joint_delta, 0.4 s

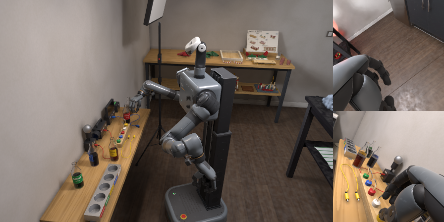R joints -23 24 33 124 84 -76 -44, 398 -386 146, 25 32 -91, 79 48 38, 17, tips 17 30 124, 25 64 125, 6 63 125, -13 40 67. L joints 47 0 74 114 -70 -104 61, 259 581 250, 26 3 -96, 85 -49 22, 10, tips 17 -28 108, 26 -65 109, 6 -44 75, -13 -41 67. Torso joints 718. Base. Camera 631 1294 1084, -24 -84 -49, -96 28 1

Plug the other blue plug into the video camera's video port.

R506501476366551466306501t500500500i500500500m500500500r500500500 L500500500499500500500501t500500500i500500500m500500500r500500500 B500500500
